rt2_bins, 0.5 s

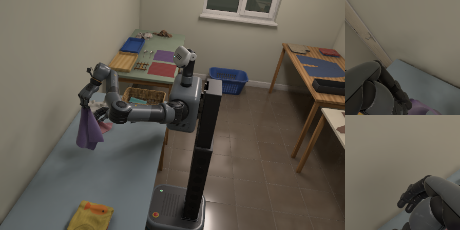R 590 21 1002, 56 71 -42, 79 -62 0, 39, tips 17 20 123, 26 75 124, 6 77 124, -15 77 121. L 600 163 1198, 15 -6 -99, -35 -94 0, 0, tips 12 -40 122, 23 -42 122, 6 -54 127, -13 -47 121. Base. Camera -18 1423 2098, 7 -82 -57, -98 -15 9

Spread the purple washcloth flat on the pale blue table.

0 163 153 116 122 134 183 138 127 118 129 129 133 128 128 130 128 128 128 128 128 128 128 128 128 128 254 128 128 128 128 128 128 128 128 128 128 128 128 128 128 128
